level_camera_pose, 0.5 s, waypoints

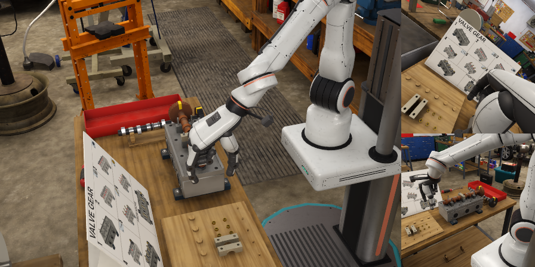R -9 789 964, 0 100 0, -97 0 -25, 51, tips 21 16 177, 21 116 178, 9 62 105, -14 57 93, -31 56 84. Base. Camera 958, -3 56 83, 100 5 0
R498697491500600500403500475051t500500500i500500500m500500500r500500500l500500500 B500500500

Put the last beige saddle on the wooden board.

R490689520500600501403500475051r500500501
